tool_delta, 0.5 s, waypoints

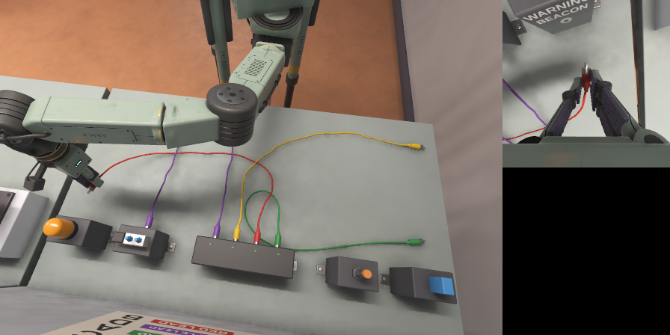R -404 595 210, -3 100 -8, -91 0 41, 14. Base. Camera 677, -1 93 38, 100 1 0

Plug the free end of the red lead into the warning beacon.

R514491519503500468486 B500500500
